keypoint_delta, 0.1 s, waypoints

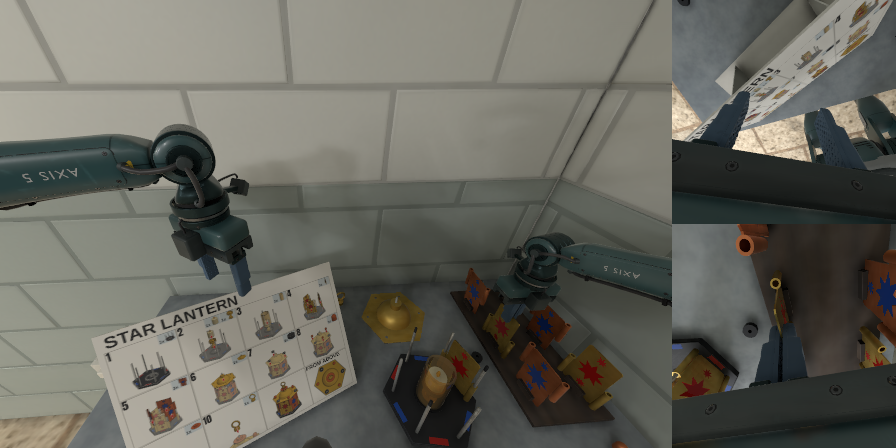R 429 498 369, 0 100 0, 100 0 7, 1. L -183 285 283, -1 100 0, 89 1 -46, 68. Base. Camera 619, 0 53 85, 100 0 0

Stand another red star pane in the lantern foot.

R500455500504500501495500501 L500500500 B500500500
